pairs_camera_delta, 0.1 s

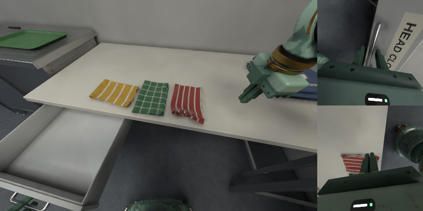R 275 -23 337, -1 54 84, 1 84 -54, 2. L -460 348 380, 17 -28 94, 11 -95 -30, 32. Base. Head 0 50. Camera 1193, 0 -64 -77

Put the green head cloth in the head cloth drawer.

R: position x=+0 y=+0 z=+0 grip=+4 | L: position x=-3 y=+4 z=-16 | base forward=+0 left=+0 turn_left=+0.0
